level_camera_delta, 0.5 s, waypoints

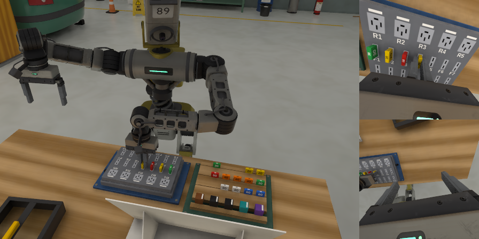R -441 475 836, 0 100 0, -99 0 12, 110. L -128 733 813, 0 100 0, -97 0 23, 8. Base. Camera 790, 1 55 84, 100 -1 0

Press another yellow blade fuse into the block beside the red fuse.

R500500499500500500500 L500500500500500500513 B500500500
